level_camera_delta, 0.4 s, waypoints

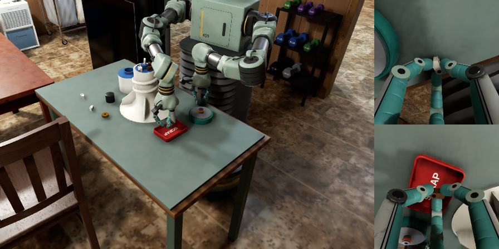R -57 735 970, 0 100 0, -59 0 81, 13, tips 0 -14 147, 12 8 146, -13 8 146. L 86 771 1206, 0 100 0, -77 0 63, 13, tips 0 15 148, 12 -7 148, -13 -8 148. Base. Camera 1550, 2 61 80, 100 -3 0

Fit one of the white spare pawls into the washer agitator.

R500500500500500500487t500503499i497499499m503498499 L500489500500500500487t500499498i496502497m502502499
